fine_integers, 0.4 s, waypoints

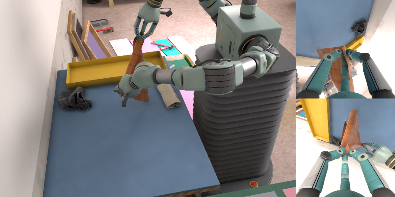R 489 8 389, 35 -17 -92, 27 96 -7, 0, tips 0 -8 147, 1 8 148, -7 2 148. L 603 121 197, 37 -62 -70, 93 22 29, 0, tips 0 9 148, 6 -4 149, -4 -5 148. Base. Camera 619 1151 961, -10 -78 -62, -98 16 -5
48940,764,38855,3568,27318,-1702,0,0,-777,14711,114,818,14754,-716,160,14825,60336,12055,19730,15717,17624,-2994,0,0,852,14827,596,-417,14881,-443,-506,14798,0,0,0

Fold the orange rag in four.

45533,-49,36013,3656,27604,-2228,1663,0,996,13701,-1786,-994,13099,1628,-911,13183,60184,15028,22524,18377,16938,-1327,1878,0,-1204,13646,-1784,1033,13091,1697,998,13123,10,-2,-1
